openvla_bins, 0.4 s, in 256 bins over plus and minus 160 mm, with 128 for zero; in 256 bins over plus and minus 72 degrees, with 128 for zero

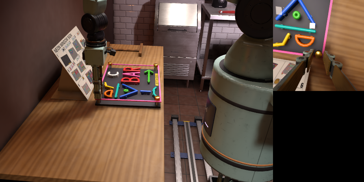R -183 4 1282, -2 87 49, -4 49 -87, 35. Base. Camera 694, 2 -88 -48

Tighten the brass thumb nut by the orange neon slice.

128 128 128 129 75 99 51 128 128 128
